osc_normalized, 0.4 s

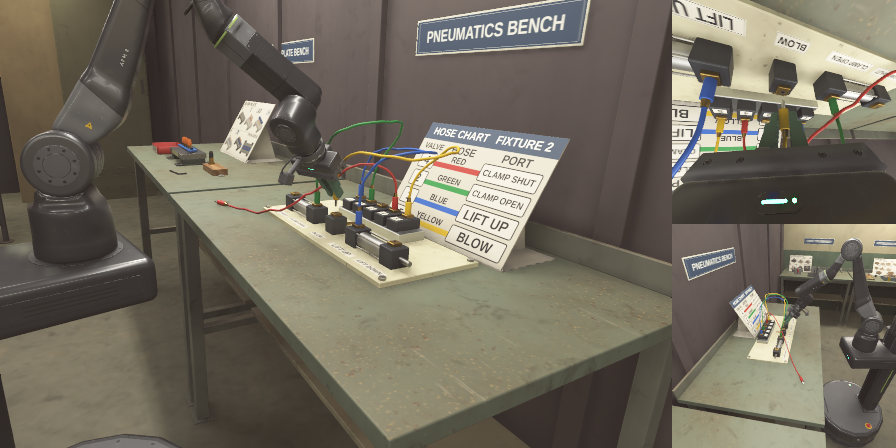R 581 -167 117, 64 15 -75, -23 97 0, 14. Base. Camera -108 -986 356, 62 73 -29, 77 -64 3

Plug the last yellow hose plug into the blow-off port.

[0.011, 0.012, -0.022, 0.000, 0.000, 0.000, 0.99, 0.000, 0.000, 0.000]
